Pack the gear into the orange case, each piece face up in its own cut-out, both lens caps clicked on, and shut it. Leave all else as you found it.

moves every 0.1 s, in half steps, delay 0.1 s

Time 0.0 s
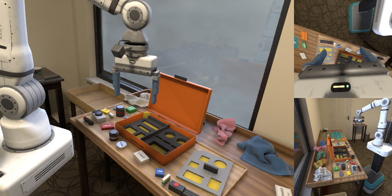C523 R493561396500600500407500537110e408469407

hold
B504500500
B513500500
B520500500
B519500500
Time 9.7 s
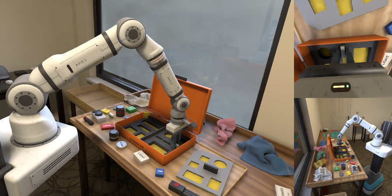C523 R541648462501600500428501431018e486518442

R500472497
R500446492
R499432477500498500500
R502444445500494500500
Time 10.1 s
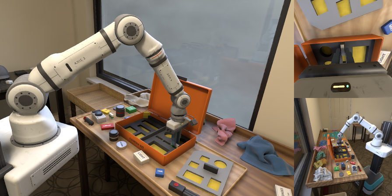C523 R541643461501600500428501431018e483514441

R502468412499492501526
R504488387500490503500
R502496374500490500500
R503498367500490500500
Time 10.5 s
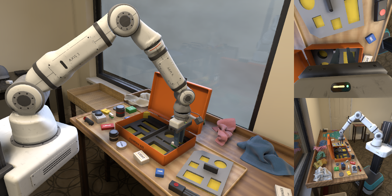C523 R542634445500600500432500427027e481507431

R503500367499488501500
R504502370499488501500
R504502375497490500500
R503502394499492499500
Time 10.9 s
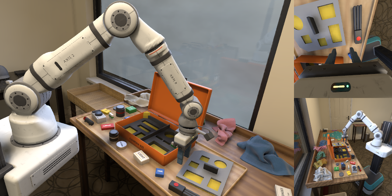C523 R543634416500600501438500421044e482506415

R503508418500492500500
R501526452
R501544482
R500544497
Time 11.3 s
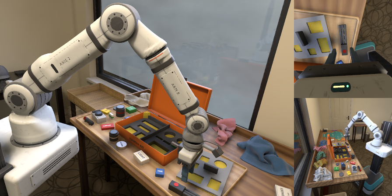C523 R543637398500600501443500418044e483509405

R500530500
R500514500
hold
hold
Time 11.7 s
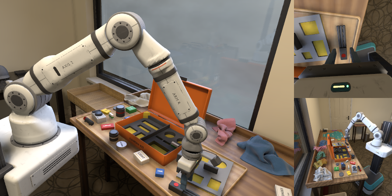C523 R543644398500600500443500418044e486513404

hold
R500506500
R500518500
R500534503
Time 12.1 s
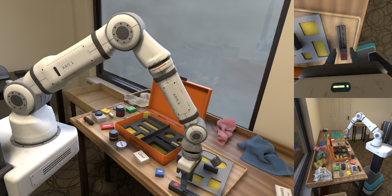C523 R543645398500600500443500418044e486513404

R500544503
R500536500
R499524499500500500460
R500510500500500500460
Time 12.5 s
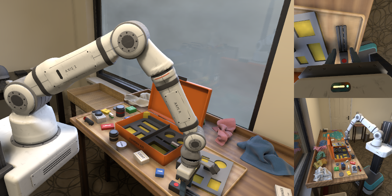C523 R544652398500600500443500418044e490519404

R500504500500500500460
R500500500500500500460
R500500500500500500467
hold
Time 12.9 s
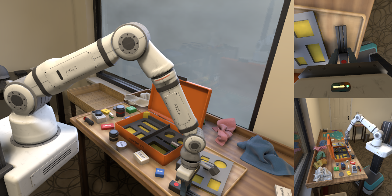C523 R543653398500600500443500418030e490520404

hold
hold
R499486501
R497468506
R491438530500502500500
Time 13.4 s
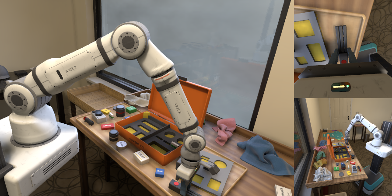C523 R543652398500600500443500418029e490519404

R485414560500504500500
R478414594500504500500
R469434619500504500500
R465466632499506501500
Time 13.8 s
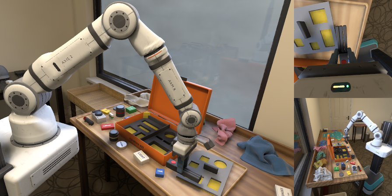C523 R539636413500600500440500420029e482507411

R465488634501506501500
R467498636501506501500
R465500634501506501500
R465500634500506500500
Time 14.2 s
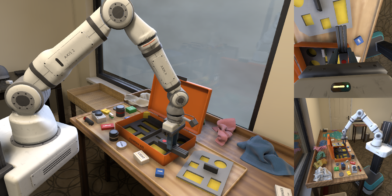C523 R532633442499600499437499422029e477501428

R465500634501506499500
R465500634501506499500
R465500634501506501500
R465500634501506501500
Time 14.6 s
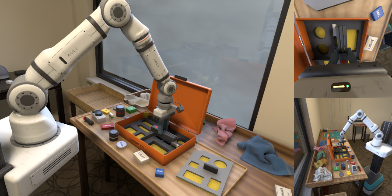C523 R524633471500600499433500425029e472502444

R467500636501506501500
R465500634500506500500
R467500630501506499500
R470506614
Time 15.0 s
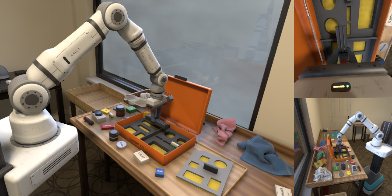C523 R516633499500600499430499428029e468506460

R477516593501504501500
R487542556
R494560524
R499554504
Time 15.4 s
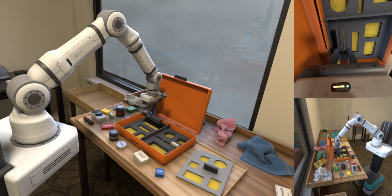C523 R512639516499600499428499430029e465513471

R500534500
R500516500
hold
hold
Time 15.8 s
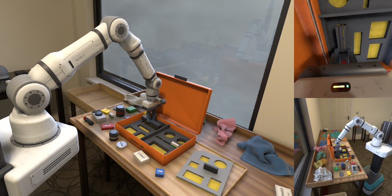C523 R512646517499600500428499430029e468519474

R500498497
hold
R501502499
R501508499500502497500
R501510499
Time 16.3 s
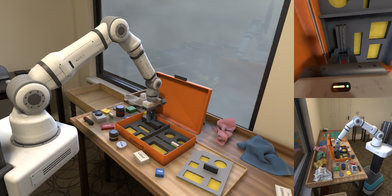C523 R512646516500600500428500430029e468519474

R499510499500500500500
R500508500
R500508500
R500508500
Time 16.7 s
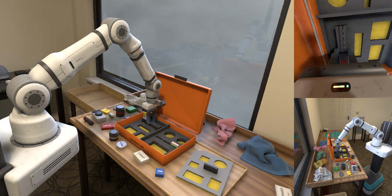C523 R512649516500600500428500431029e468520474

R500508500
R500508500
R500508500
R500506500
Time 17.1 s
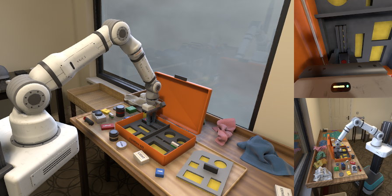C523 R512651516500600500428500431029e469522475

hold
hold
R499500499500500500510
R499500499500500500507
hold
